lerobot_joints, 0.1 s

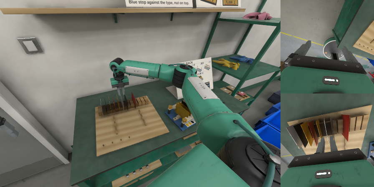R joints 87 36 -88 75 -92 90 52, 708 -248 149, -1 0 -100, -21 -98 1, 18. L joints 98 55 -86 107 98 -99 53, 553 289 263, 0 0 -100, 0 -100 0, 110. Torso joints 619. Base. Head -32 38. Camera 130 -45 622, 67 -41 -62, -53 -85 0
{"right_j1.pos": 87.1, "right_j2.pos": 35.8, "right_j3.pos": -87.8, "right_j4.pos": 75.3, "right_j5.pos": -92.5, "right_j6.pos": 90.2, "right_j7.pos": 51.8, "right_grip.pos": 16, "left_j1.pos": 98.4, "left_j2.pos": 55.3, "left_j3.pos": -86.3, "left_j4.pos": 107.4, "left_j5.pos": 97.7, "left_j6.pos": -98.6, "left_j7.pos": 52.9, "left_grip.pos": 100, "t1.pos": 618.5, "forward.pos": 0.0, "left.pos": 0.0, "turn_left.pos": 0.0, "pan.pos": -31.8, "tilt.pos": 38.2}

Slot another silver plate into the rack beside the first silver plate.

{"right_j1.pos": 85.7, "right_j2.pos": 34.9, "right_j3.pos": -88.1, "right_j4.pos": 74.5, "right_j5.pos": -93.6, "right_j6.pos": 88.5, "right_j7.pos": 51.8, "right_grip.pos": 16, "left_j1.pos": 98.4, "left_j2.pos": 55.3, "left_j3.pos": -86.2, "left_j4.pos": 107.4, "left_j5.pos": 97.7, "left_j6.pos": -98.6, "left_j7.pos": 52.9, "left_grip.pos": 100, "t1.pos": 618.6, "forward.pos": 0.0, "left.pos": 0.0, "turn_left.pos": 0.0, "pan.pos": -31.7, "tilt.pos": 38.2}
